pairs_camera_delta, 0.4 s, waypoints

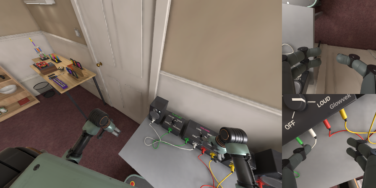R 421 357 595, 1 71 70, 46 62 -64, 73, tips 0 -46 146, 12 44 147, -12 45 147. L -189 256 651, 8 60 80, -87 -35 36, 27, tips 0 22 130, 12 -22 131, -12 -22 130. Base. Camera 815, 0 -71 -70

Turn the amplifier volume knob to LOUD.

R: position x=-37 y=+47 z=-61 rotation rx=-0.1 ry=-8.2 rz=-7.6 grip=-1 thumb thumb_x=+0 thumb_y=+0 thumb_z=+0 index index_x=+0 index_y=+0 index_z=+0 middle middle_x=+0 middle_y=+0 middle_z=+0 | L: position x=+0 y=+0 z=+0 rotation rx=+0.1 ry=+0.0 rz=+0.0 grip=-1 thumb thumb_x=+0 thumb_y=+1 thumb_z=+0 index index_x=+0 index_y=+0 index_z=+0 middle middle_x=+0 middle_y=+0 middle_z=+0 | base forward=+0 left=+0 turn_left=+0.0
